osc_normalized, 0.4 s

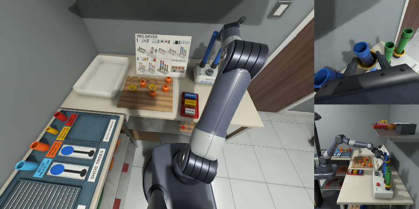R 762 -307 283, 71 -47 -53, -55 -84 0, 57. Base. Head 0 56. Camera 13 153 643, 56 0 -83, 0 -100 0

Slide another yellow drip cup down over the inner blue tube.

[0.001, 0.000, -0.378, 0.000, 0.000, 0.000, 0.04, 0.000, 0.000, 0.000, 0.000, 0.000]
